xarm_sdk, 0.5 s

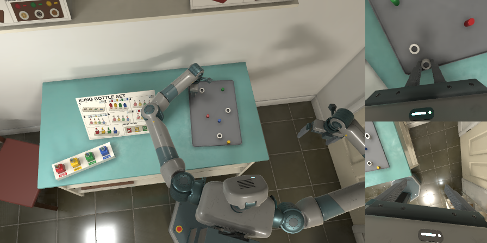R 481 -320 320, 0 0 -100, 0 -100 0, 128. L 708 335 33, 0 0 -100, -99 -16 0, 31. Base. Camera -121 212 1659, 36 8 -93, 27 -96 2
right.set_servo_cartesian([480.8, -320.0, 319.6, 180.0, 0.1, 0.0])
right.set_gripper_position(850)
left.set_servo_cartesian([707.9, 335.2, 33.5, -179.9, -0.1, -80.6])
left.set_gripper_position(205)
base.move(0.0, 0.0, 0.0)

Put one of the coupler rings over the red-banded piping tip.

right.set_servo_cartesian([480.4, -319.9, 319.8, 180.0, 0.1, 0.0])
left.set_servo_cartesian([599.3, 355.5, 76.0, -180.0, -0.1, -76.3])
left.set_gripper_position(166)
base.move(-0.2, 0.1, 0.0)
